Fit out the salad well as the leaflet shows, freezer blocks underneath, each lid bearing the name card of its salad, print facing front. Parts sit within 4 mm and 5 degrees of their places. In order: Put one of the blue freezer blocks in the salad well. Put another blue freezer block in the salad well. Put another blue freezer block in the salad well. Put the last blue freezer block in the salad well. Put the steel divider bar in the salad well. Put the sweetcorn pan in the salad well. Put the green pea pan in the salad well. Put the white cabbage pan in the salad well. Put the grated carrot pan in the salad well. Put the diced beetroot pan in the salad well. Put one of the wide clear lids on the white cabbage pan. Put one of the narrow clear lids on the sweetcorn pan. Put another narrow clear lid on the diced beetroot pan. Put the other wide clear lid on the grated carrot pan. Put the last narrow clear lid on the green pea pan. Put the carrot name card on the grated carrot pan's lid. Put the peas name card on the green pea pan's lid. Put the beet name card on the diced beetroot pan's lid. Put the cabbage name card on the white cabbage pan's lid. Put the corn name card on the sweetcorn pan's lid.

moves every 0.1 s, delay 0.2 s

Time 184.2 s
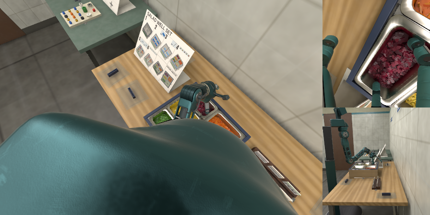C566 R557663338527594521423534446136t500416653i564537657m438536655e510644260

R500502499
R500502498500500500500
hold
hold
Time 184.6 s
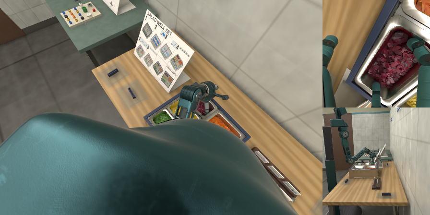C566 R557664338527594521423534446136t500416653i563536656m438536655e509644260

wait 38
Rm456526471
hold
hold
hold
Rt500508500i516509491m489507494
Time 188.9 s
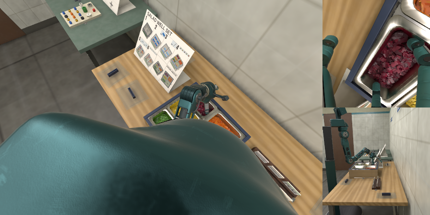C566 R557664338527594522423534446136t500416653i563536657m438536655e509644259

Rt500514500i503502495m501499497
Rt500514499i501500495m503498497
Rt500511500i496497498m505497499
Rt500507500i493496500m504498500
Rt500499500i496497500m503498500
